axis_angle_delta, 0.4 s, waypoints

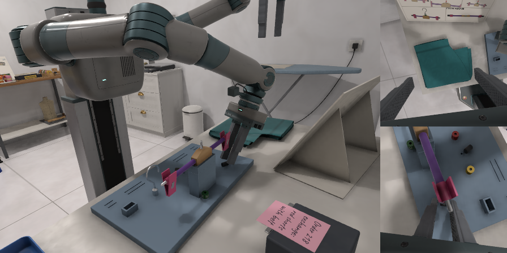R 585 48 44, -17 -39 -91, -92 40 0, 25. L 560 369 396, 0 0 -100, 0 -100 0, 128. Camera 918 -494 396, -62 70 -36, 76 65 -5

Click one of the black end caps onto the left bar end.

right position: -0.2 -0.5 -1.0; rotation: 0.31 -0.78 -0.54 0.1
left position: 0.0 0.0 0.0; rotation: 0.78 -0.62 -0.05 0.1
